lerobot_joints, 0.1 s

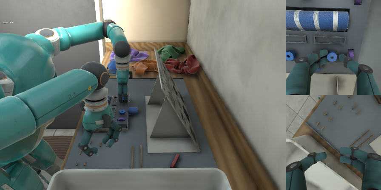R joints 96 96 -60 132 104 -89 14, 378 -281 133, 0 0 -100, 68 73 0, 29, tips 0 -24 130, 12 22 130, -12 22 131. L joints 101 66 -72 122 -89 86 167, 420 147 62, -1 -1 -100, 3 100 -1, 28, tips 0 23 146, 12 -22 147, -12 -22 147. Torso joints 400. Base. Camera 490 -807 606, 2 87 -49, 100 -2 0
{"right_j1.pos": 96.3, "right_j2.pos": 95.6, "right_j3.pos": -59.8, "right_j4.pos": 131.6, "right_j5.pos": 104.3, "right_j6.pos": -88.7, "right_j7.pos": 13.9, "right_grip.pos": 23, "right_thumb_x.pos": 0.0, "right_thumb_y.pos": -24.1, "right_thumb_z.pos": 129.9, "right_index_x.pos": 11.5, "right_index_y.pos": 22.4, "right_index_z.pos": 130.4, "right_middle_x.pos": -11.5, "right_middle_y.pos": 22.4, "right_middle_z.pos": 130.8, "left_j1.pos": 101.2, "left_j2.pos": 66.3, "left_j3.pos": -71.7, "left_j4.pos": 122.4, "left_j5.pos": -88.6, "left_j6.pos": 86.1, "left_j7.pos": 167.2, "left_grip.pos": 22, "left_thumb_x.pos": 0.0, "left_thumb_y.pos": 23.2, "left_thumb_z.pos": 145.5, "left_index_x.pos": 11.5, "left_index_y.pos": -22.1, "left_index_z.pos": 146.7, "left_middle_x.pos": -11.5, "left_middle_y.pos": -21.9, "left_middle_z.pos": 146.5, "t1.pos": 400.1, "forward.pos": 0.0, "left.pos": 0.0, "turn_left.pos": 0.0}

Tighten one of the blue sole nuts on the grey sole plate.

{"right_j1.pos": 96.3, "right_j2.pos": 95.7, "right_j3.pos": -59.7, "right_j4.pos": 131.6, "right_j5.pos": 104.3, "right_j6.pos": -88.7, "right_j7.pos": 13.9, "right_grip.pos": 23, "right_thumb_x.pos": 0.0, "right_thumb_y.pos": -24.0, "right_thumb_z.pos": 129.9, "right_index_x.pos": 11.5, "right_index_y.pos": 22.5, "right_index_z.pos": 130.2, "right_middle_x.pos": -11.5, "right_middle_y.pos": 23.0, "right_middle_z.pos": 130.4, "left_j1.pos": 101.3, "left_j2.pos": 66.3, "left_j3.pos": -71.6, "left_j4.pos": 122.4, "left_j5.pos": -88.5, "left_j6.pos": 86.2, "left_j7.pos": 166.0, "left_grip.pos": 16, "left_thumb_x.pos": 0.0, "left_thumb_y.pos": 18.3, "left_thumb_z.pos": 145.5, "left_index_x.pos": 11.5, "left_index_y.pos": -17.2, "left_index_z.pos": 146.6, "left_middle_x.pos": -11.5, "left_middle_y.pos": -17.0, "left_middle_z.pos": 146.5, "t1.pos": 400.1, "forward.pos": -0.1, "left.pos": 0.0, "turn_left.pos": 0.0}
